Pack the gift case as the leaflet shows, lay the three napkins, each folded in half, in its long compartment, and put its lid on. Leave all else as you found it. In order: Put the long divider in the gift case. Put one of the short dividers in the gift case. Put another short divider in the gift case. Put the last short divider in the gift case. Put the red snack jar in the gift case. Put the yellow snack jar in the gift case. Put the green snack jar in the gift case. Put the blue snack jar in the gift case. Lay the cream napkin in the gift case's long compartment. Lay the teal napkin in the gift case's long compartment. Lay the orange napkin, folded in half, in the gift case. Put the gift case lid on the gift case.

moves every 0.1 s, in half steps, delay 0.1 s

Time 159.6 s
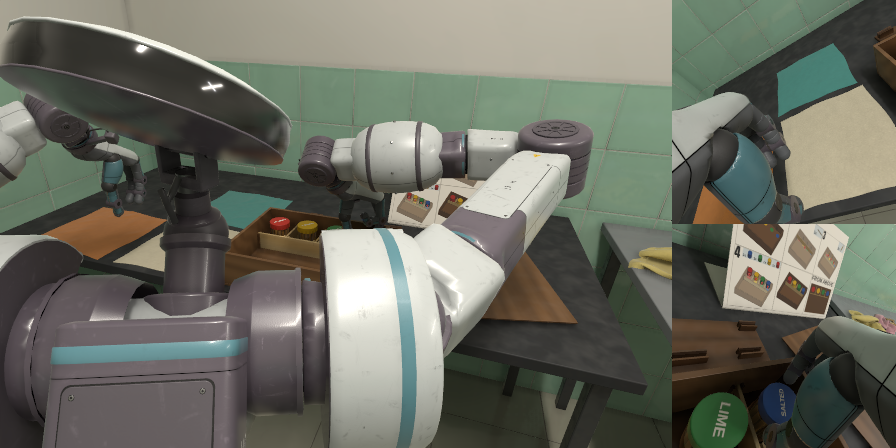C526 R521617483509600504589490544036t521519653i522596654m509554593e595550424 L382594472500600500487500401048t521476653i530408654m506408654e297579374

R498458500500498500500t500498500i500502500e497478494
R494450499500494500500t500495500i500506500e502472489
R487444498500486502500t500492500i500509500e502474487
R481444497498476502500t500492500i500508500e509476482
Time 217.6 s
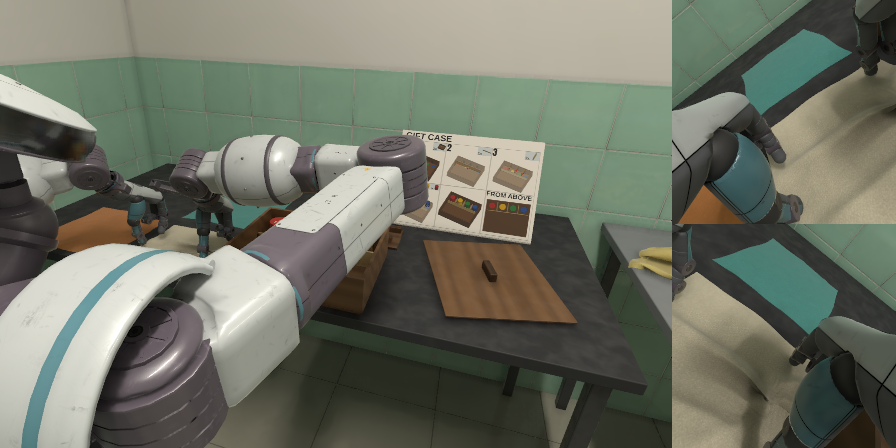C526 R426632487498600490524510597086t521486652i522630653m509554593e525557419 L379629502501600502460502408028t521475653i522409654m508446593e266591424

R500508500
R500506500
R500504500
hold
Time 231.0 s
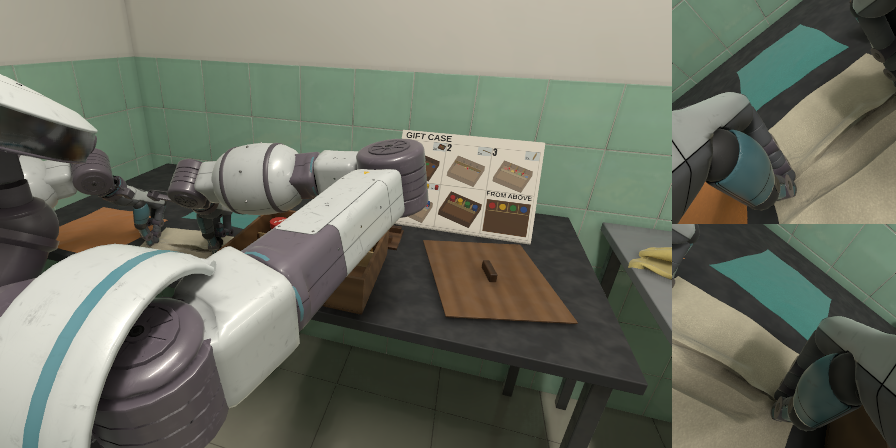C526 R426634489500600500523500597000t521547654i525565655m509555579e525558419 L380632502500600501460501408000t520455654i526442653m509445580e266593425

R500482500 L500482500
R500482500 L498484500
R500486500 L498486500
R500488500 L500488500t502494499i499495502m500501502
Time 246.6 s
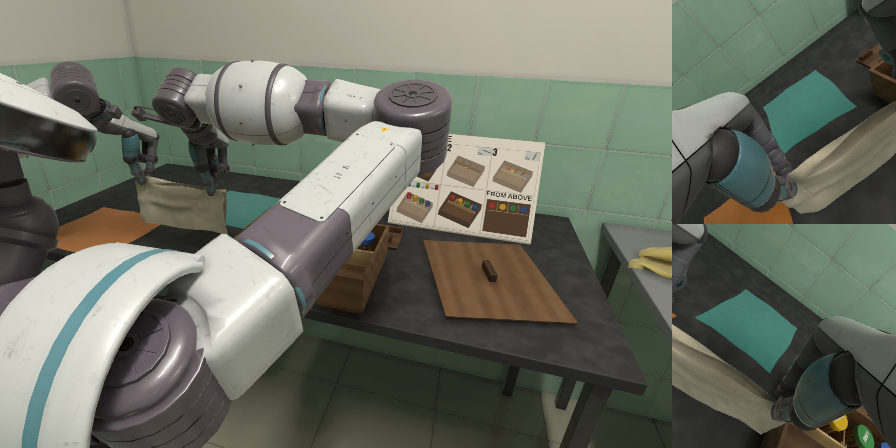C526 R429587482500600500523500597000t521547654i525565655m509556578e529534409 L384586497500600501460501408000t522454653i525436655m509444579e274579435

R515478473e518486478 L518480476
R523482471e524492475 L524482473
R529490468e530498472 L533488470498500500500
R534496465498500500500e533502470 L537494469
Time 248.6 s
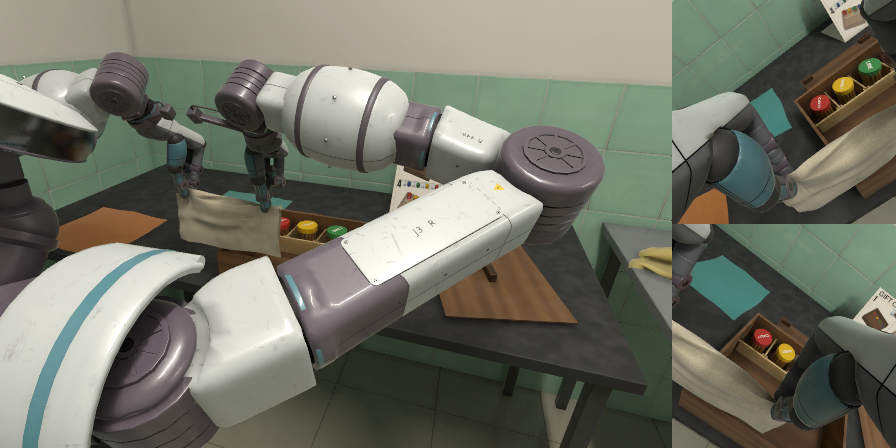C526 R467583447499600496523504597000t521547654i525565655m509556578e564544370 L422581463498600497460497408000t522454653i525436655m509444579e305567456

R544500464 L544500464498500500500e539454511
R544500464 L544500464498500500500e543464513
R543502466 L543502466e545478514
R541506470498500500500 L541506468498500500500e549482514
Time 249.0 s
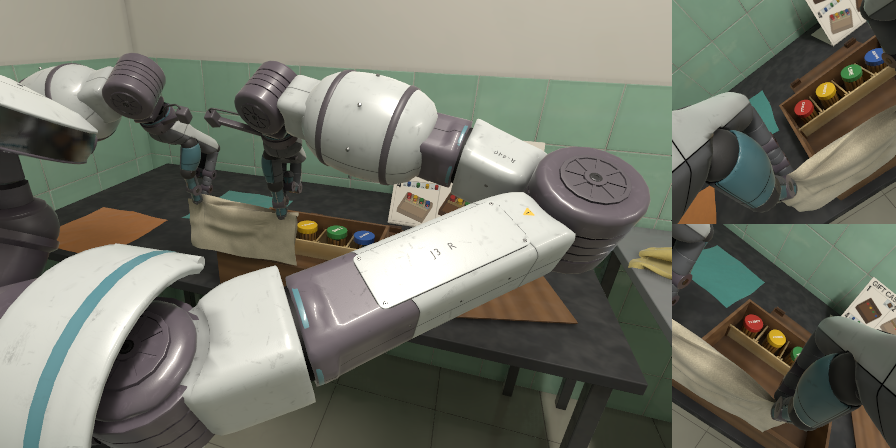C526 R476583439498600494523506597000t521547654i525565655m509556578e569547358 L431581455498600496460495408000t522454653i525436655m509444579e314559459

R540510473 L540510474e540472509
R539512477 L539510479e533462504
R535514481 L535512481e531474505
R532518484498500498500 L532516484e534494508
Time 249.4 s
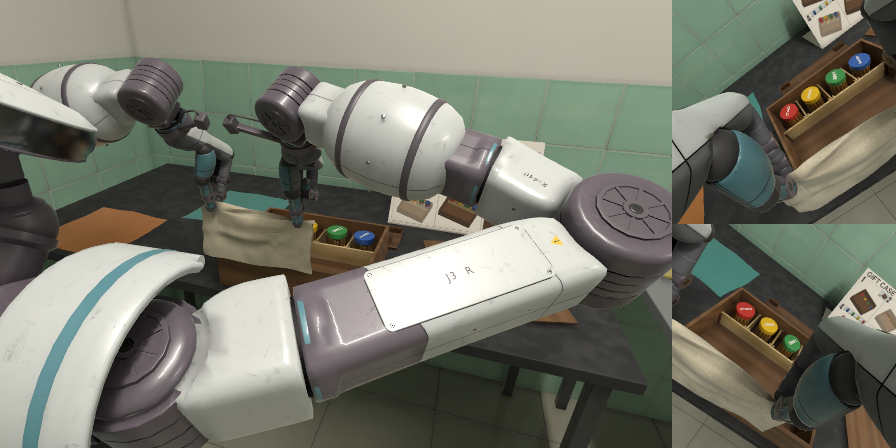C526 R484584433498600494523507597000t521547654i525565655m509556578e574551347 L440583450497600495460494408000t522454653i525436655m509444579e322554461

R530518488 L530520488e532502508
R531522490 L529524491
R529518491 L528520489
R526520489 L526518489
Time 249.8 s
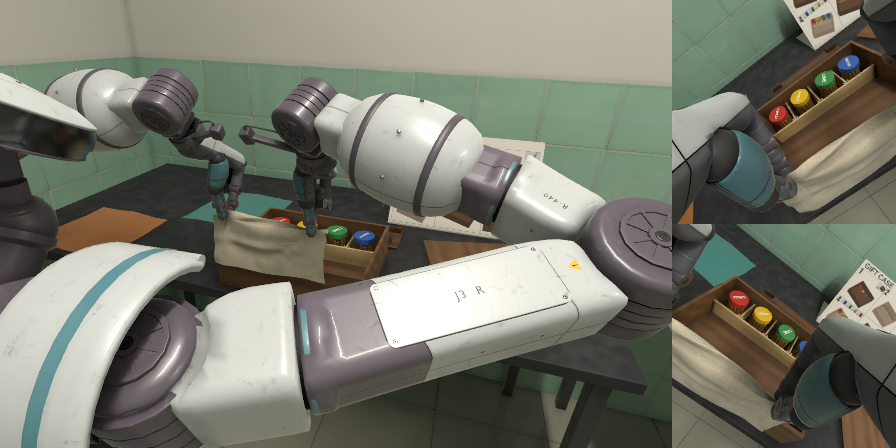C526 R491588430499600493523507597000t521547654i525565655m509556578e576555339 L446587447497600495460494408000t522454653i525436655m509444579e329553462

R521514492 L521512492
R517512495 L515512495
R509508496 L509508496
R506504497 L508506497
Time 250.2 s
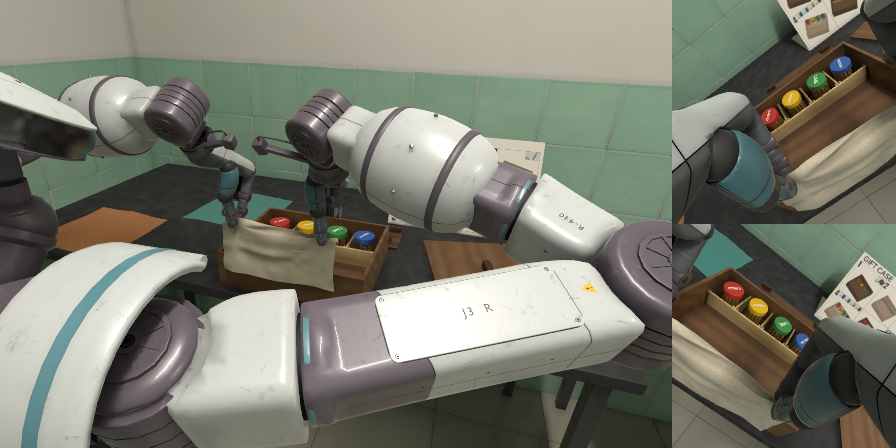C526 R495591429499600493523507597000t521547654i525565655m509556578e577558333 L451590445498600495460494408000t522454653i525436655m509444579e334554464

R504502499
R502500500
hold
hold
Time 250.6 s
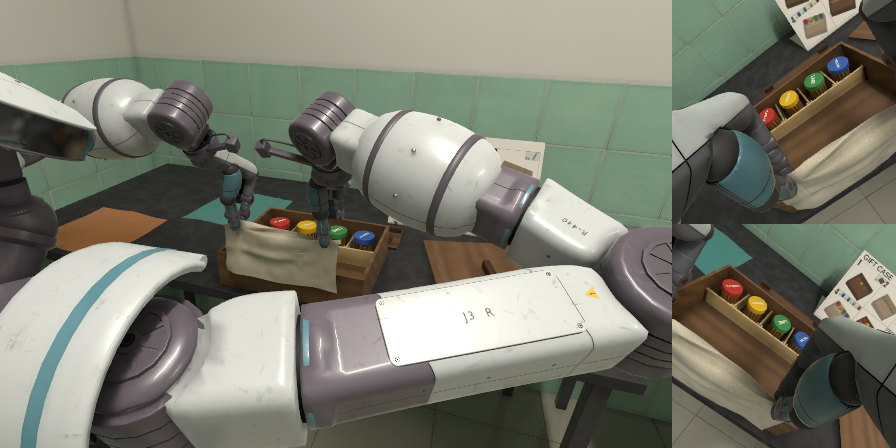C526 R496592428499600493523507597000t521547654i525565655m509556578e577559332 L452591445498600495460494408000t522454653i525436655m509444579e336554464

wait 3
R500502502 L500502502
R501504506502500500500 L501504506
R504508511 L502508512
R507512515 L505512515
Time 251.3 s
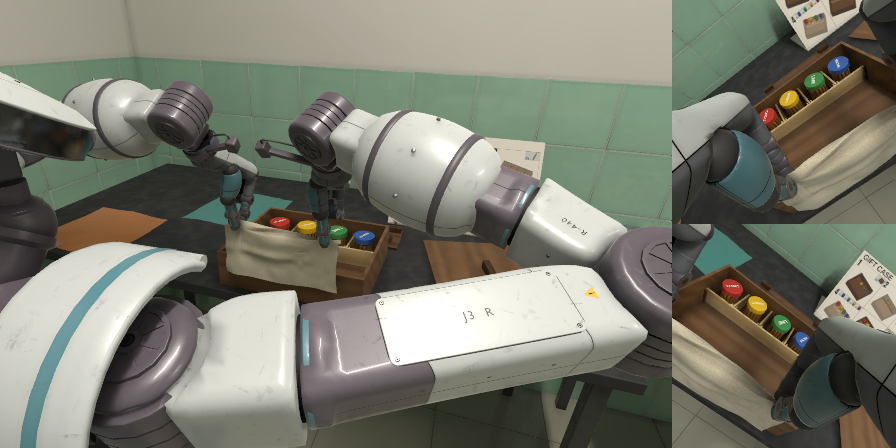C526 R496592429499600493523507597000t521547654i525565655m509556578e577559332 L452591445498600495460494408000t522454653i525436655m509444579e335555464

R508516521502500500500 L507516519502500500500
R508518523 L508518521
R508520523502500500500 L508518523504500497500
R509518525504500499500 L506518523
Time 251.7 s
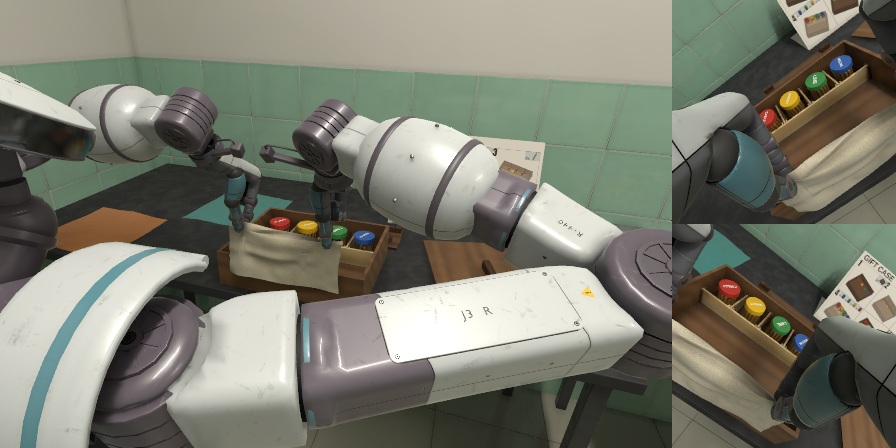C526 R498595433499600494523506597000t521547654i525565655m509556578e577560333 L453594449498600496460495408000t522454653i525436655m509444579e335557464

R506518523 L506520523
R508520523 L508520521502500500500e496504501
R508522523504500499500 L508520521504500499500e496504501
R508522521 L507520519506500497500
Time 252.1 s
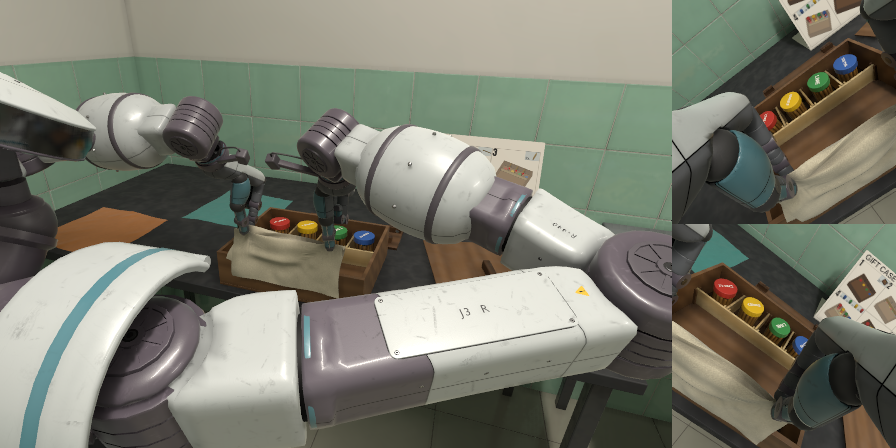C526 R499599437499600495523505597000t521547654i525565655m509556578e577562335 L454598453499600497460496408000t522454653i525436655m509444579e335560465

R505524517506500499500 L505526517
R505526517 L505526517504500497500
R505528515506500499500 L505526517504500497500
R505528515 L505526515506500497500
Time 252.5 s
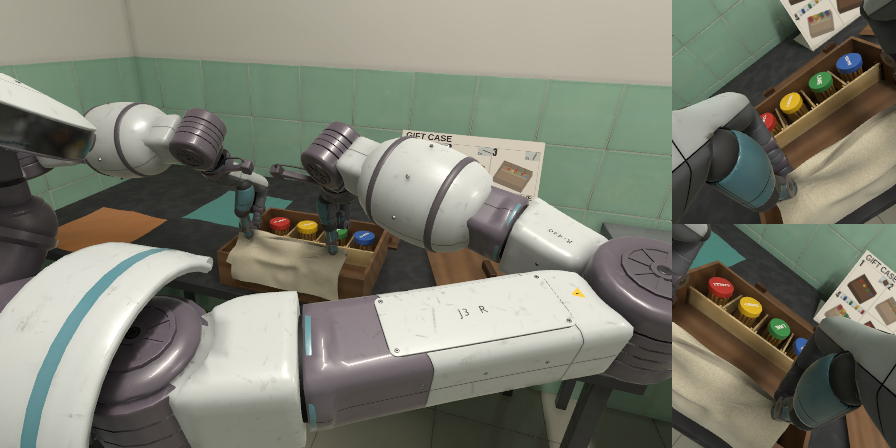C526 R501604442500600499523501597000t521547654i525565655m509556578e577564336 L456603457500600499460499408000t522454653i525436655m509444579e334562465

R507526515506500499500e500502498 L505528515506500499500
R505526517506500499500 L505528515506500499500
R505526515506500499500 L505528515504500497500
R505528515506500499500 L505528515504500497500
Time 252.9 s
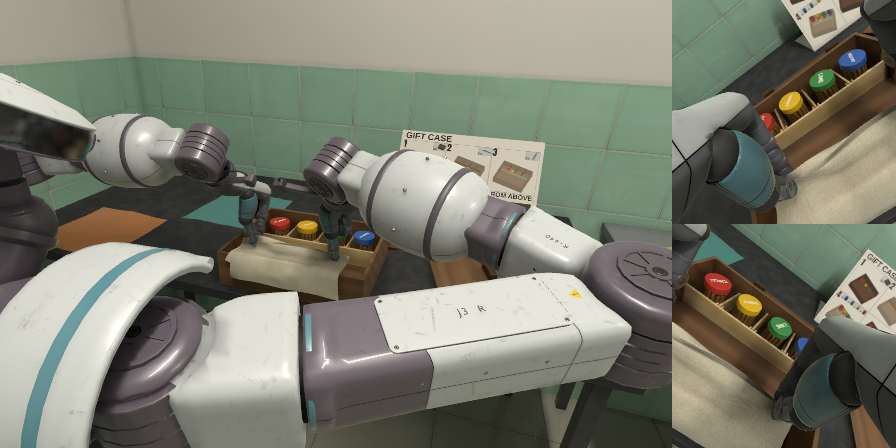C526 R502609445500600502523498597000t521547654i525565655m509556578e577565336 L457608461501600503460503408000t522454653i525436655m509444579e334566465

R507526515 L505526515506500497500
R507524515506500499500 L505524515e498508500
R505522515506500499500 L505524515506500497500
R505524515506500499500 L505522515506500497500
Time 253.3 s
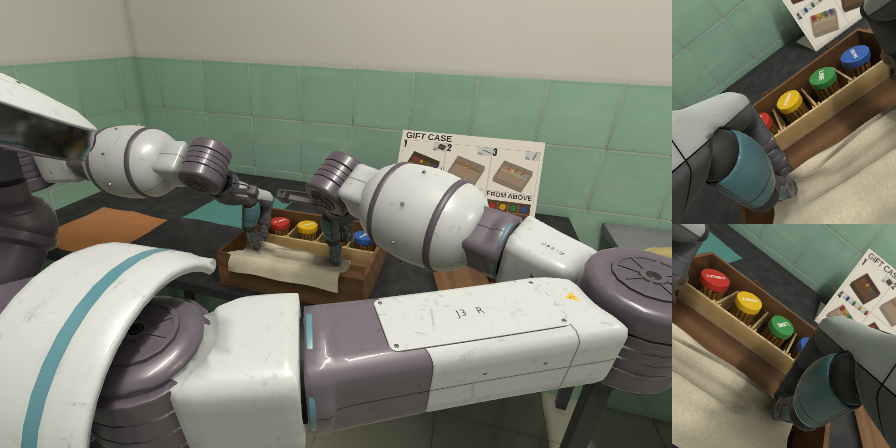C526 R503615449501600505523495597000t521547654i525565655m509556578e577567336 L458614464503600506460507408000t522454653i525436655m509444579e333569465

R505522515506500499500 L505522515506500497500
R507522515506500497500 L505522515506500499500
R507522515506500497500 L505522515506500499500
R505522515506500499500 L505520515506500497500
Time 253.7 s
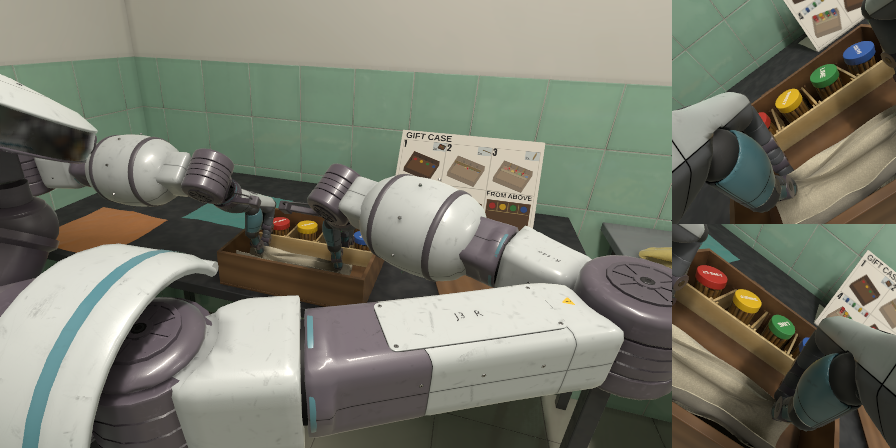C526 R504619452502600509523491597000t521547654i525565655m509556578e577569337 L459618468504599510460511409000t522454653i525436655m509444579e333572465

R504520513506500499500 L502520514506500497500
R504516509 L502516512
R501510508504500499500e500498500 L503512508
R501506506 L503508504502500500500
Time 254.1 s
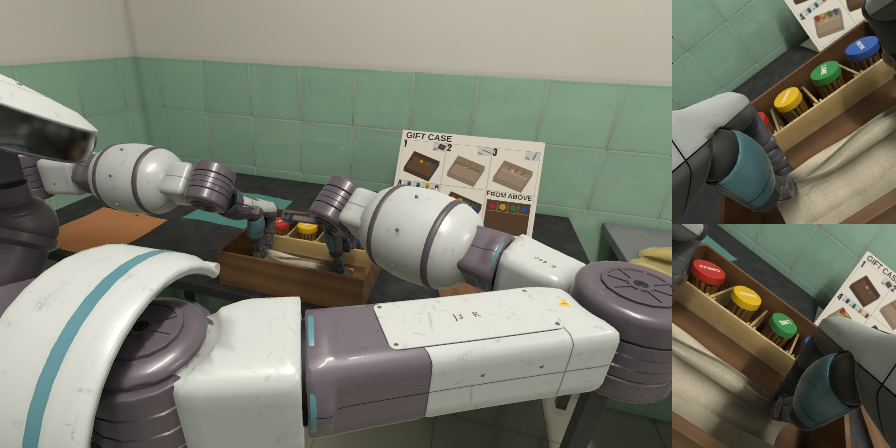C526 R505623455503599512523487597000t521547654i525565655m509556578e577571338 L460622471506599513460514409000t522454653i525436655m509444579e333575465

hold
hold
hold
hold
hold
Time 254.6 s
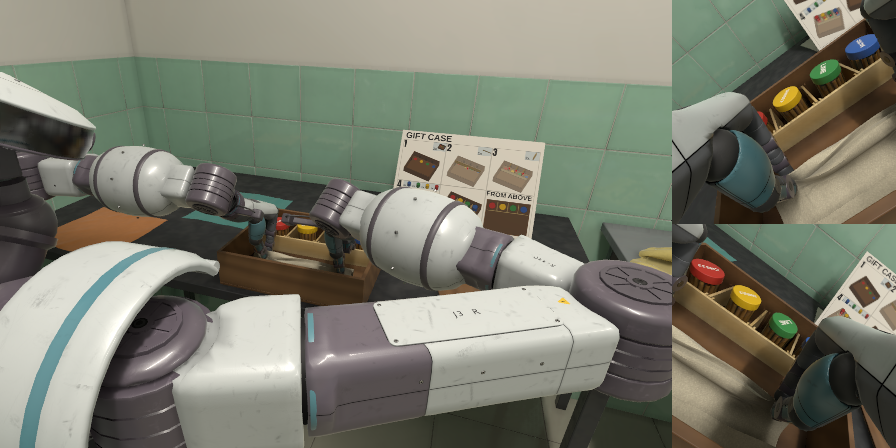C526 R505624455503599514523486596000t521547654i525565655m509556578e577571338 L460623471506599514460515409000t522454653i525436655m509444579e333576465

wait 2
L500500502
hold
R500498498 L500498498
R499494496 L497494496498500500500
R497488492498500500500 L497488492
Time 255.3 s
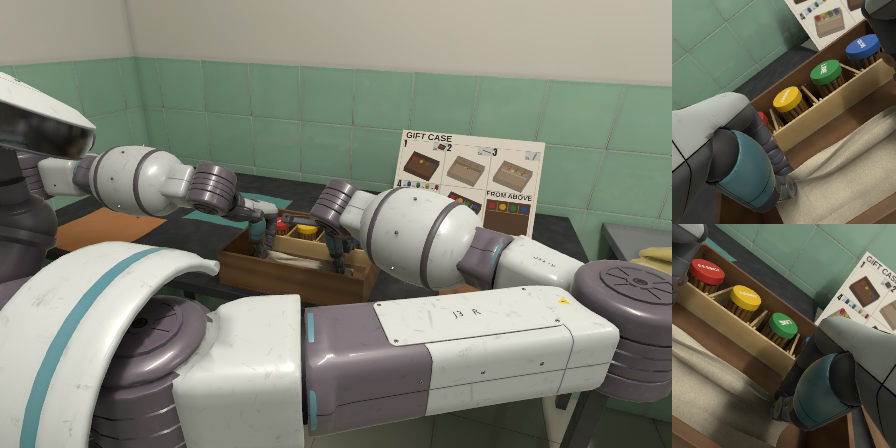C526 R505624455503599513523486596000t521547654i525565655m509556578e577571338 L460623471506599514461515409000t522454653i525436655m509444579e333576465

R496484489496500501500 L496482491496500501500
R496478487494500501500 L496478487496500503500
R496474487494500501500 L495474485494500503500e502478502
R495472485494500501500 L497472482494500503500e502476502
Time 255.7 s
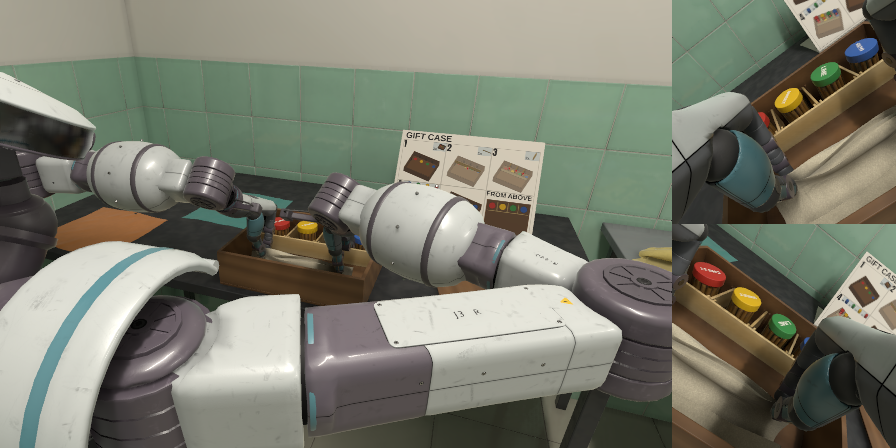C526 R505621453503599511523489597000t521547654i525565655m509556578e577570337 L460620469505599512460513409000t522454653i525436655m509444579e333574465

R495474483494500501500 L495474485494500503500e502482502
R495474485496500501500e501484496 L495474485e500480500
R495478485494500501500 L495476485496500501500
R496476487 L495474485496500501500
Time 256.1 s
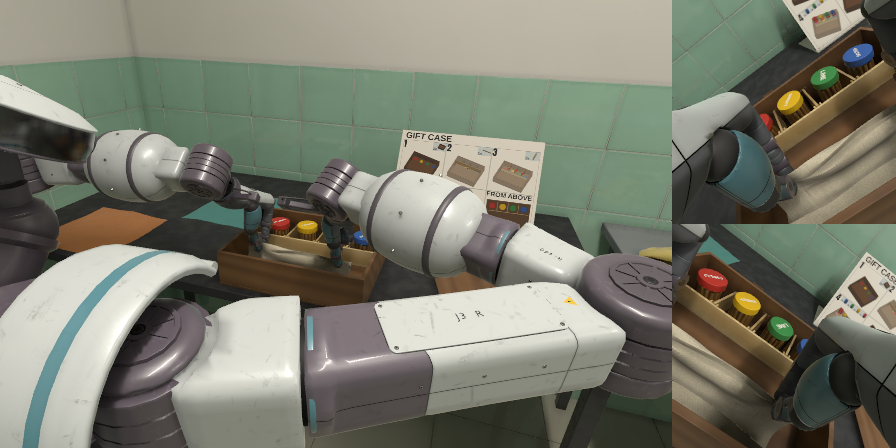C526 R503616450502600508523492597000t521547654i525565655m509556578e577568336 L458615466503600509460509409000t522454653i525436655m509444579e333570465

R493480485496500501500 L495480485494500503500
R495480485 L496482487
R496480487496500501500 L496480487
R496482489 L496482487498500500500
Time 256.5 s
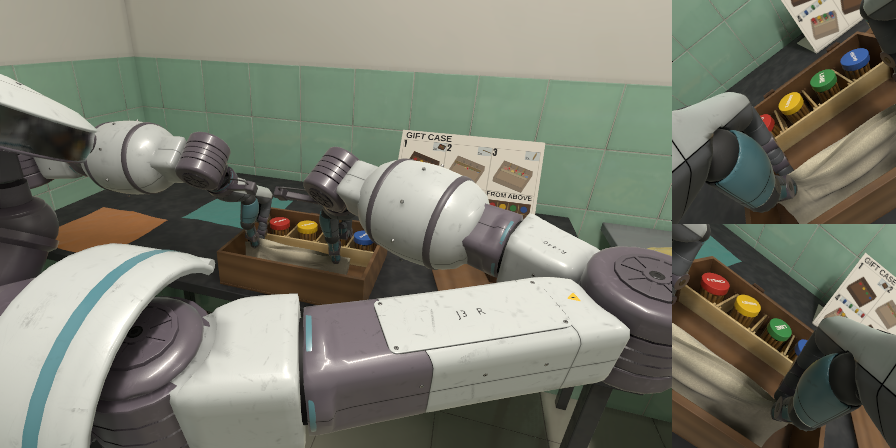C526 R502611447502600505523494597000t521547654i525565655m509556578e577566335 L458610462502600506460506409000t522454653i525436655m509444579e334567465

R496484491 L496484489496500501500
R499490492498502500500 L497490494
R499494496 L499494496
hold
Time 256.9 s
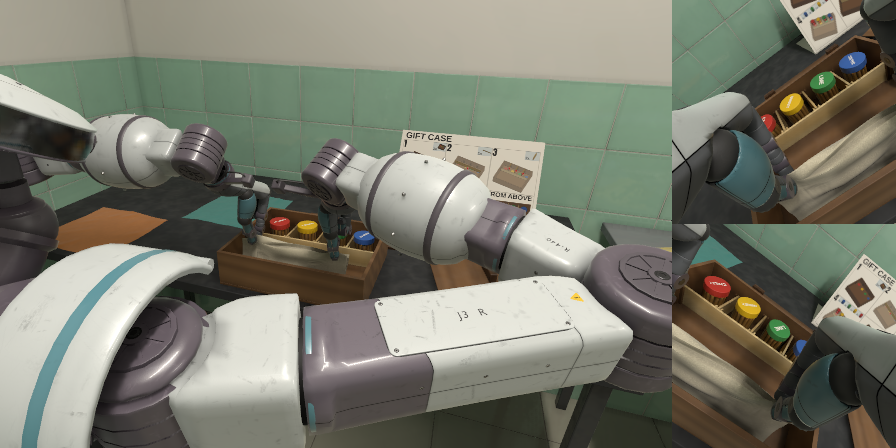C526 R502608444501600504523496597000t521547654i525565655m509556578e577565335 L457607460502600504460505408000t522454653i525436655m509444579e333565465

hold
hold
L500500502
R501502504 L501504504
R503508508 L503508508502500500500
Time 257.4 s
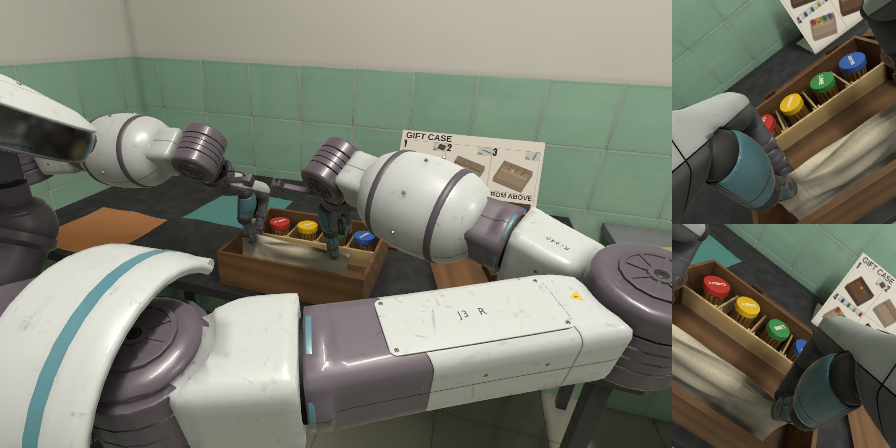C526 R502608444501600503524496597000t521547654i525565655m509556578e577565335 L457607460502600504460504408000t522454653i525436655m509444579e334565465

R504512511502500500500 L504512513
R505514515 L505514515502500500500
R505516517504498499500 L505516517504500497500
R505518517504498499500 L505518517
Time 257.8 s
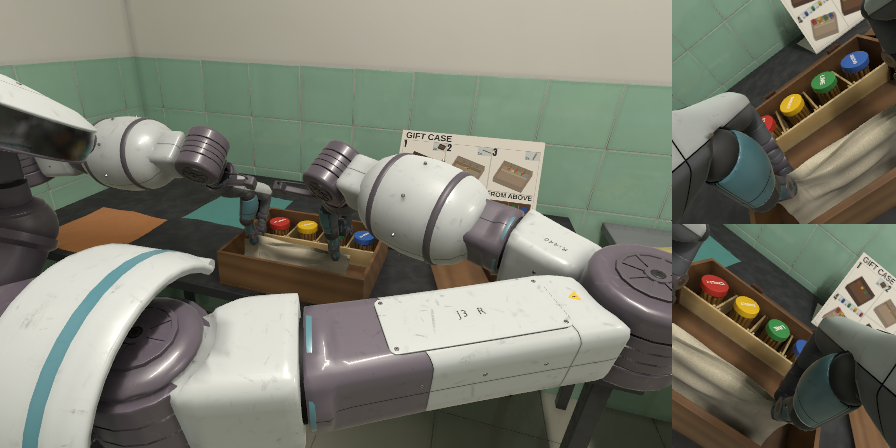C526 R502610446501600504524495597000t521547654i525565655m509556578e577566336 L457609462502600505460505408000t522454653i525436655m509444579e334567465

R507518517504500499500 L505518517504500497500e500508500
R507518517504500499500e499502504 L505516517504500499500e500504500
R507520517504500499500 L505518515504500499500e500506500
R505518515506500499500 L505520515504500497500
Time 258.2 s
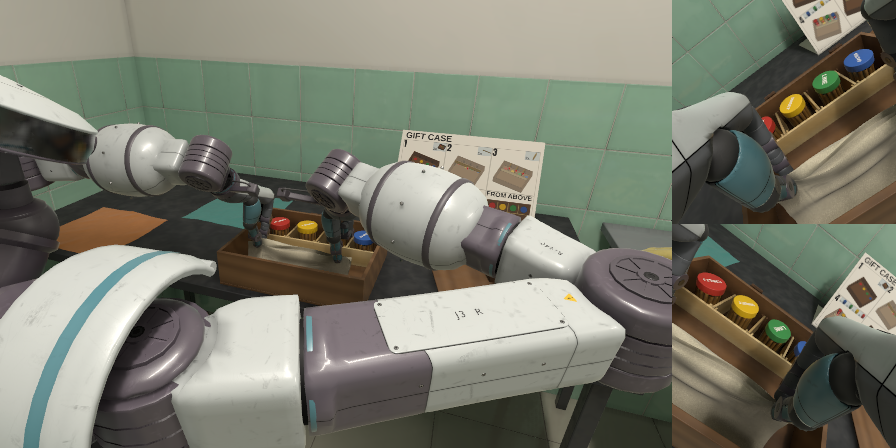C526 R504614450502600506523493597000t521547654i525565655m509556578e577567337 L459612466503600508460508409000t522454653i525436655m509444579e333569465

R504522513506500499500 L504522513506500497500
R504520513506500499500 L505520515506500497500
R505520515506500499500 L504520513506500497500
R504520513506500499500 L505520515506500497500
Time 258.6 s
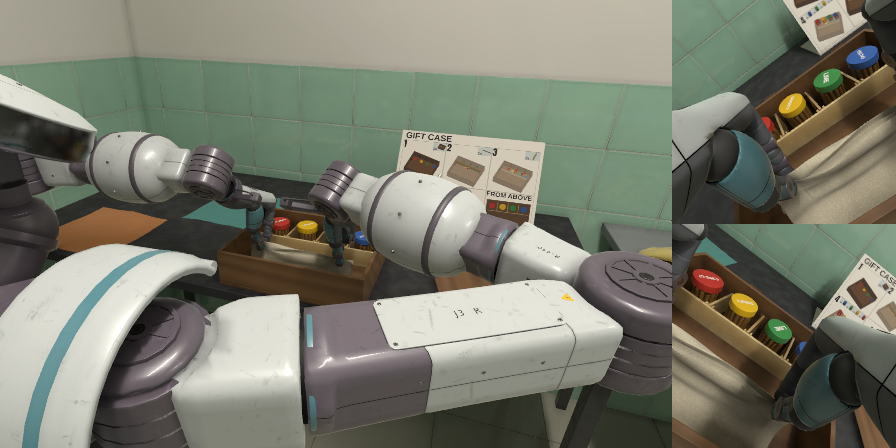C526 R505618453502599510523490597000t521547654i525565655m509556578e577568337 L460616469505599511460512409000t522454653i525436655m509444579e333571465

R504520513506500499500 L504520513
R504520513506500499500 L504522513504500499500
R505520515506500499500 L504522513506500499500
R504520513 L504518513506500497500e500506500
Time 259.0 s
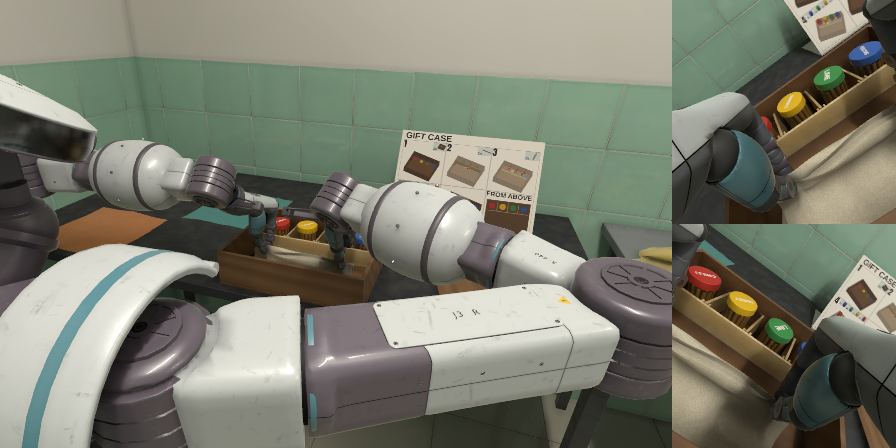C526 R506622456503599514523486596000t521547654i525565655m509556578e577570338 L461620472506599514460515409000t522454653i525436655m509444579e333575465

R504516511504500499500 L504514511504500497500
R503510508 L501510508
R503506504 L501506504502500500500
L500502502
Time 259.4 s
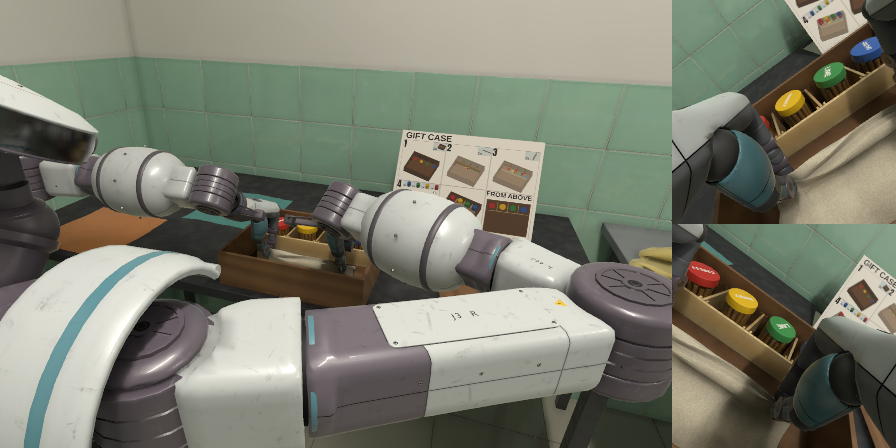C526 R506625459504599517523483596000t521547654i525565655m509556578e577572339 L462624475507598516461518410000t522454653i525436655m509444579e333576465

hold
hold
R500498502 L500498502
R500494502 L500494502498500500500
R501486504498500500500e499484504 L501486504
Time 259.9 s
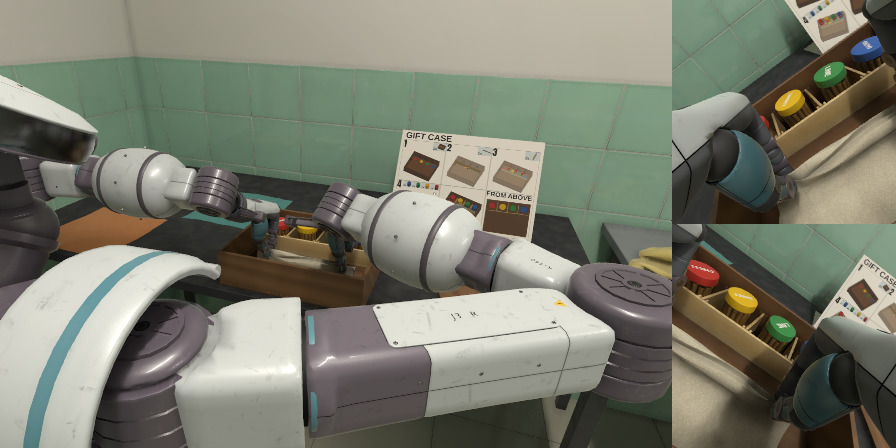C526 R507625459504599517523483596000t521547654i525565655m509556578e577572339 L462624475507598517461518410000t522454653i525436655m509444579e333576465

R501480504496500501500e497486509 L501480506496500501500
R501474508494500501500e498488513 L501474508494500503500
R503474508492500501500e497490515 L503476508492500503500
R504468511492500501500e498482513 L504470509494500503500
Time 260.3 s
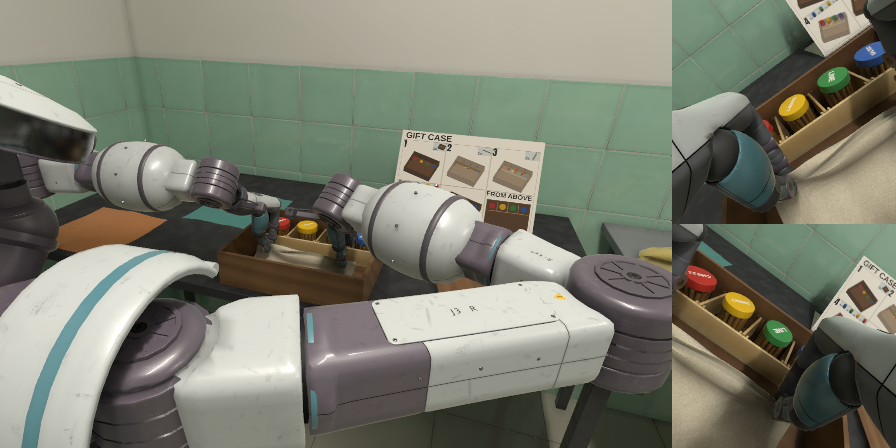C526 R507622460503599514523485596000t521547654i525565655m509556578e577570340 L462620476506599514461516409000t522454653i525436655m509444579e333574465

R504468509494500501500 L504468509494500503500
R501470508494500501500 L503470508494500503500
R504472509494500501500 L503472508492500501500
R504474511494500501500 L504474511494500501500
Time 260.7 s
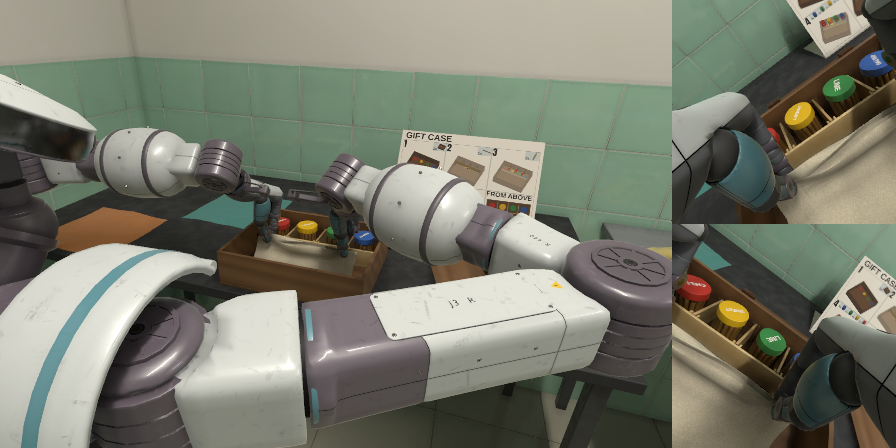C526 R507616462502600509523490597000t521547654i525565655m509556578e576567343 L462614477504599510460511409000t522454653i525436655m509444579e335570465

R504476513494500501500 L504476513494500503500
R504478513494500501500 L505478515494500503500
R505478515494500501500 L507478515
R505480515494500501500 L505480515496500501500
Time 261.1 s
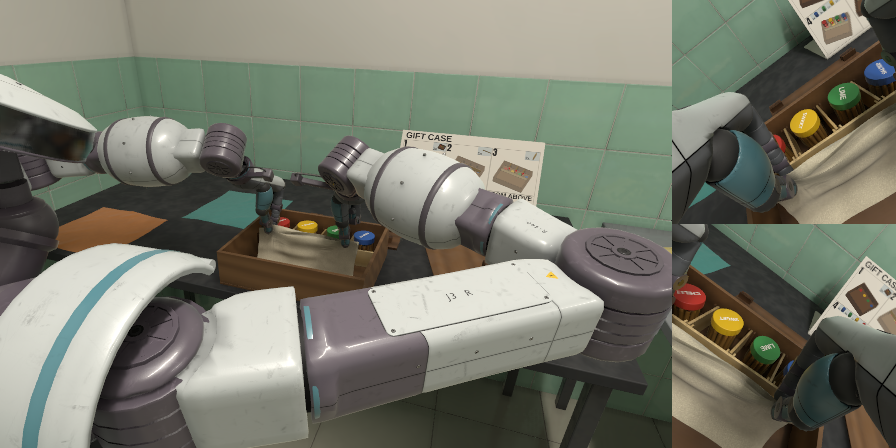C526 R508611464501600505523495597000t521547654i525565655m509556578e576565346 L463609480502600506460506409000t522454653i525436655m509444579e336568466

R503480516494500501500 L505480515494500501500e510484500
R505482515496500501500 L505480515494500503500e508482501
R505482515496500501500 L505482515496500503500e510484500
R507480515494500501500 L505482515496500503500
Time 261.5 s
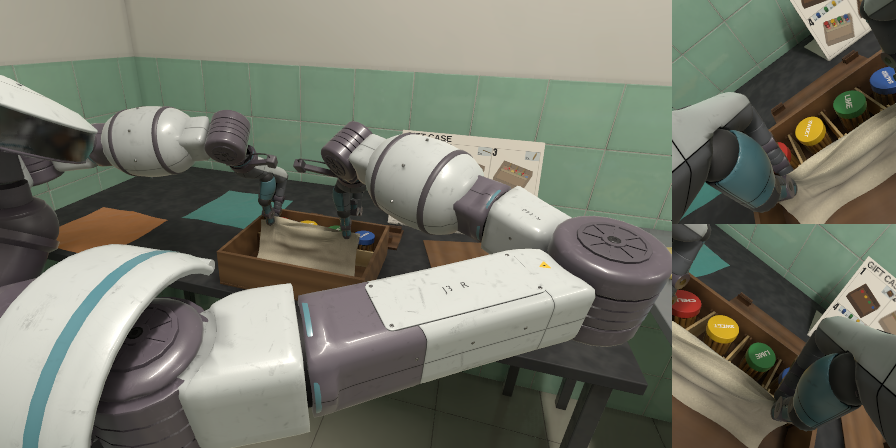C526 R509607467501600501523499597000t521547654i525565655m509556578e575563350 L464605483501600502460502408000t522454653i525436655m509444579e338565466

R505480515494500501500 L505482515496500501500
R504482513 L504484513496500501500
R504486511498500500500e496488511 L504486511496500501500
R503490508e497486505 L503490508
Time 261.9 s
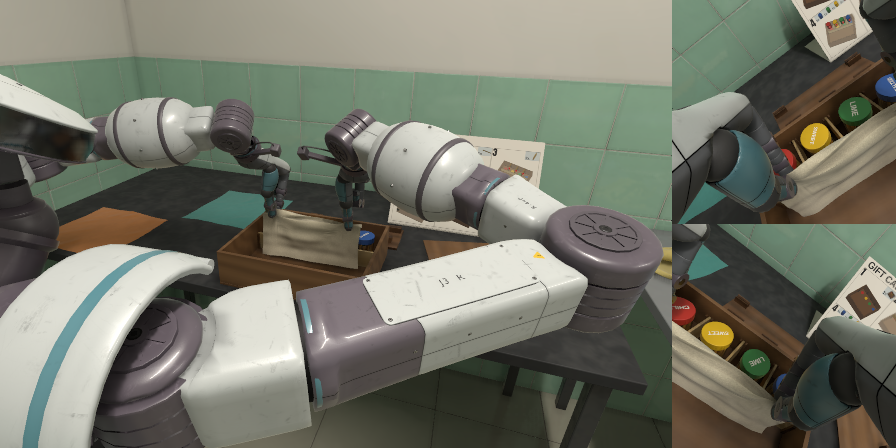C526 R510603470500600498523502597000t521547654i525565655m509556578e574561353 L465602486500600499460499408000t522454653i525436655m509444579e339563466

R501494506498500500500e497492507 L501494506
hold
L500500500
hold
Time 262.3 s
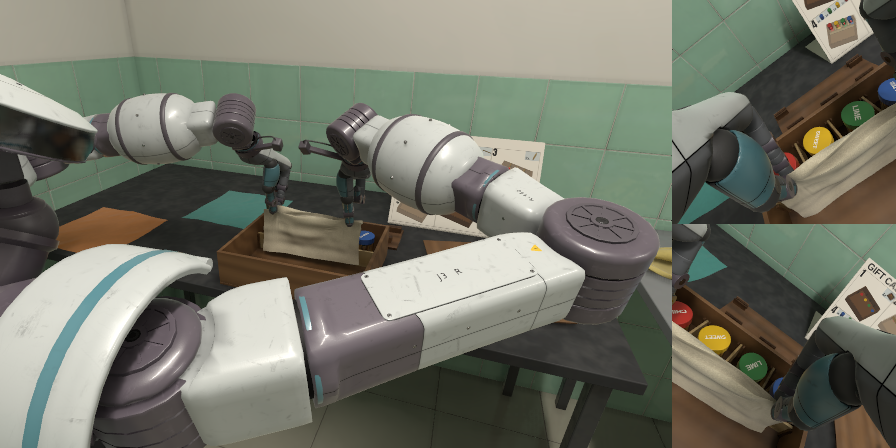C526 R511601471500600497523503597000t521547654i525565655m509556578e573560354 L466600487499600498460498408000t522454653i525436655m509444579e340562466

hold
hold
hold
hold
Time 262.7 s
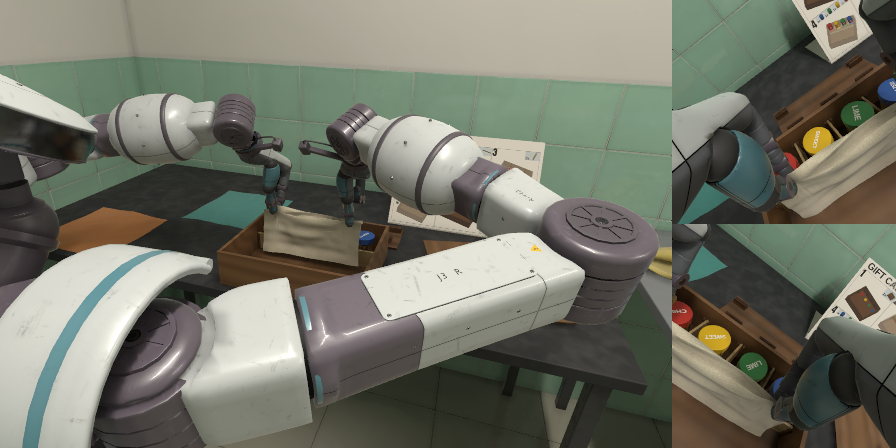C526 R511601471500600497523503597000t521547654i525565655m509556578e573560354 L466600487500600498460498408000t522454653i525436655m509444579e340562466

hold
R500502500 L500502500498500502500
R500506500 L500506500
R500512498498500502500 L500510500
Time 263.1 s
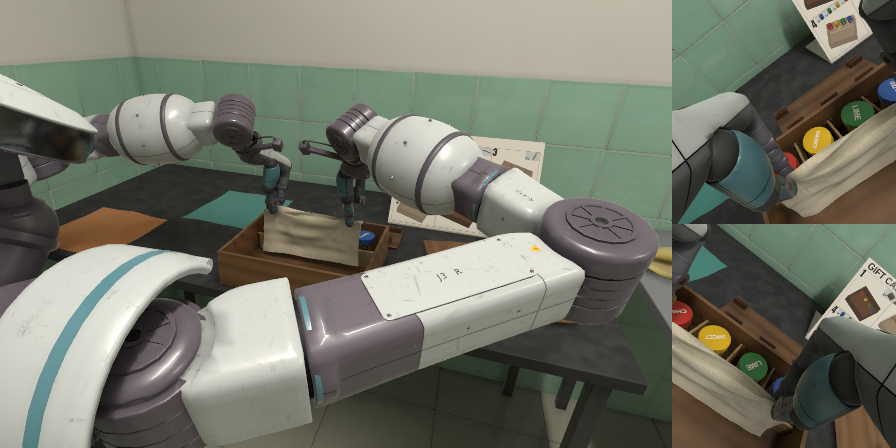C526 R511601471500600497523503597000t521547654i525565655m509556578e573560354 L466600487499600498460498408000t522454653i525436655m509444579e340562466

R500516498496500503500 L500516500498500500500
R500518498496500501500 L500518498496500501500
R499518496496500501500 L497520496496500501500
R499520494496500501500 L497518494496500501500
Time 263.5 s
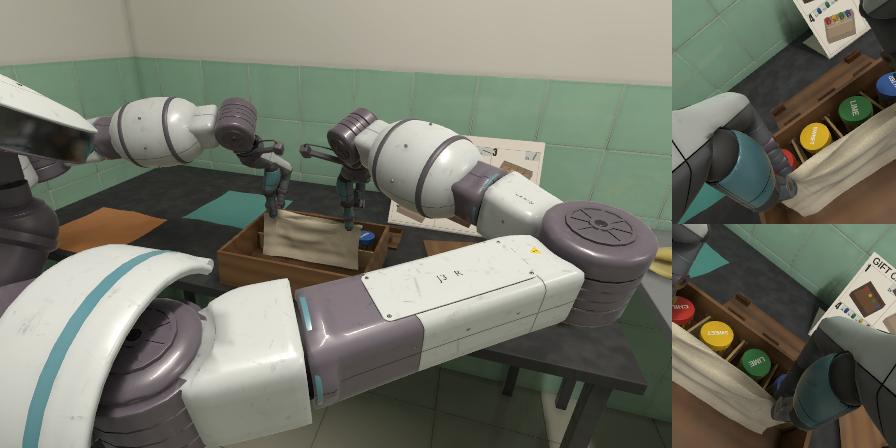C526 R510604471499600495523505597000t521547654i525565655m509556578e573561355 L466603487498600496460496408000t522454653i525436655m509444579e341564466

R497518492496500501500 L497518492496500503500
R496518491496500501500 L498518490496500503500
R496518491496500501500 L498520490496500503500
R496520491496500501500 L496520491496500501500e500506500
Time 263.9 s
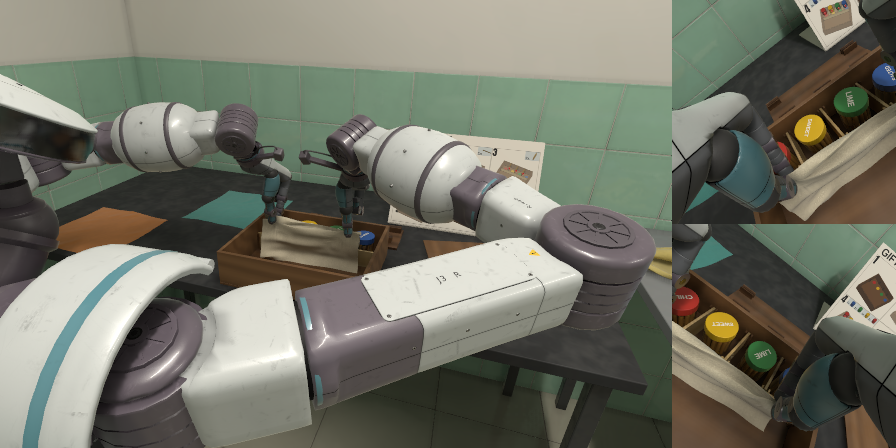C526 R510608469498600492523508597000t521547654i525565655m509556578e573562355 L465607485497600494460493409000t521454653i525436655m509444579e341566466

R496520491496500501500 L496518489496500501500e500504500
R496518489494500501500 L496518487494500501500e500506500
R495518485494500501500 L495518485494500503500e500506500
R495518483494500501500 L493518485494500503500e500508500
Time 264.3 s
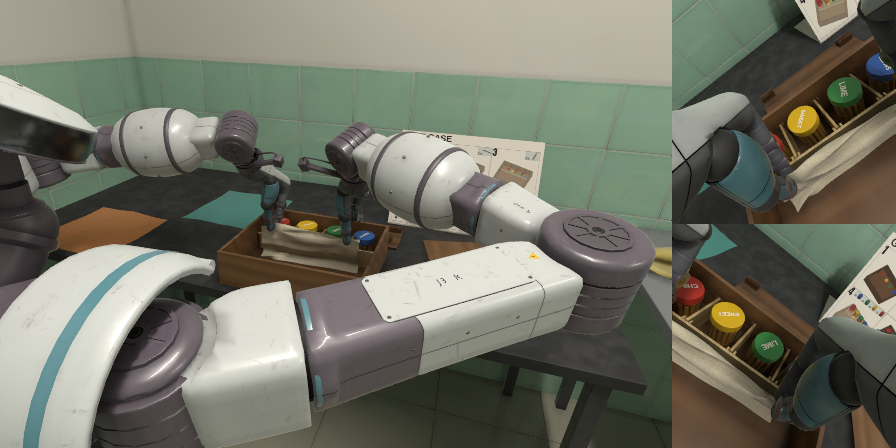C526 R509612467498599489523511597000t521547654i525565655m509556578e573563354 L464611483496599491460490409000t521454653i525436655m509444579e340567466

R495518483494500501500 L493518483494500503500e498506500
R495518483494500503500 L495518483494500503500
R495516483494500503500 L495516483494500503500
R495516483494500501500 L495516483494500501500
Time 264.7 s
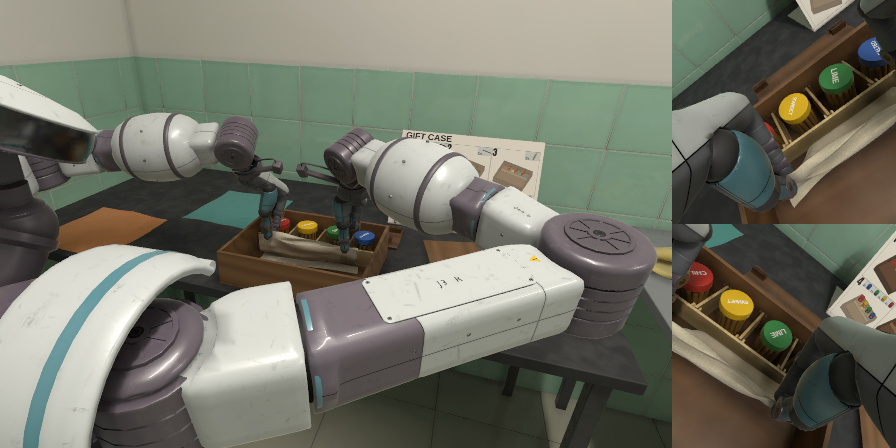C526 R508616463496599485523515596000t521547654i525565655m509556578e574564353 L463614479494599487461486409000t521454653i525436655m509444579e340569466

R493516483494500501500 L495516483494500501500
R493518483492500501500 L495518483494500503500
R495518483492500501500e500496498 L495518483494500503500
R495518483494500501500 L495518483494500503500
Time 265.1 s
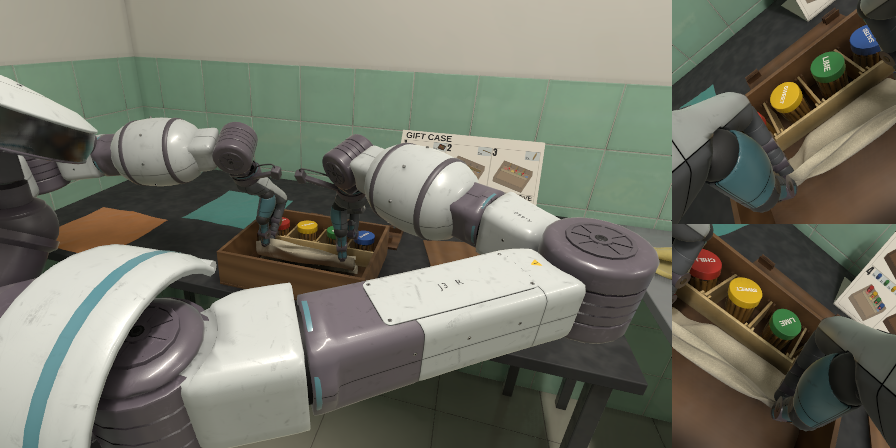C526 R507619459495598481523520595000t521547654i525565655m509556578e574565353 L462618475493598483461482410000t521454653i525436655m509444579e340571466

R495518483494500501500 L495516483494500503500
R495520483494500501500 L495518483494500503500
R496516487494500501500 L495516485494500501500
R496510491 L496512489
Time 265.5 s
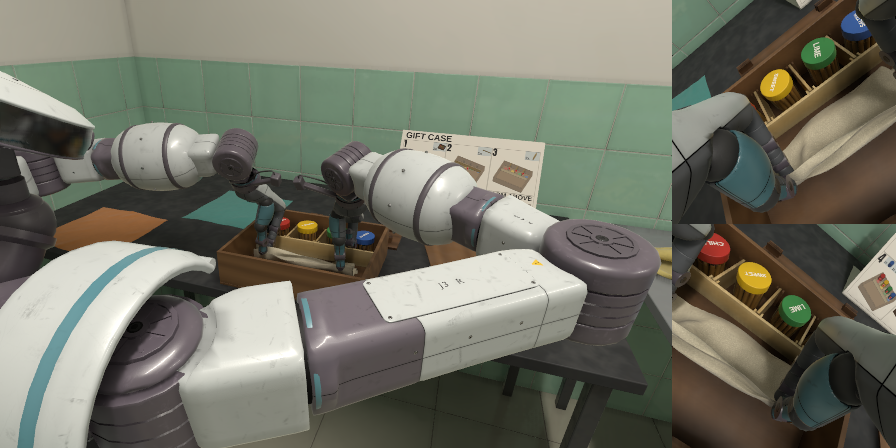C526 R505623456495597477522524594000t521547654i525565655m509556578e574565352 L461621471491597479461477411000t521454653i525436655m509444579e339572466

R495506493 L497508492496500501500
hold
R500502498
hold
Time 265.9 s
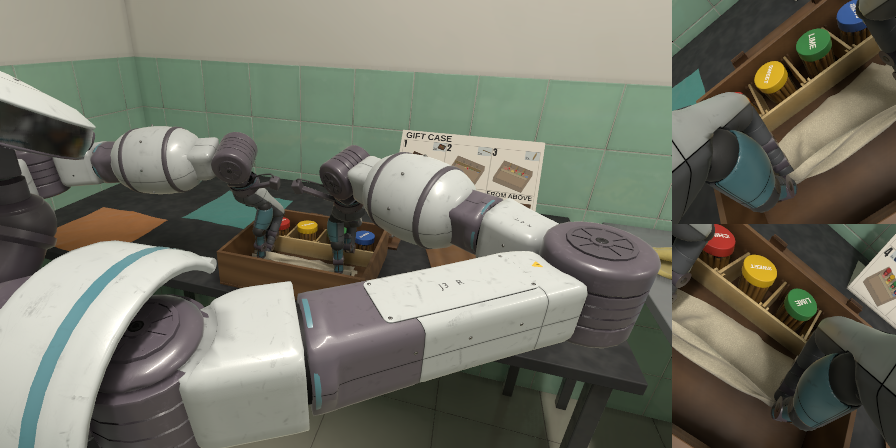C526 R505624454494597475522525594000t521547654i525565655m509556578e574566352 L460623470490597477461475411000t521454653i525436655m509444579e339573466

hold
R500500498498500500500 L500500498
R499502496496500501500 L499502496498500502500
R497506494494500503500 L497506492496500503500
R496508491494500503500 L496508491494500503500
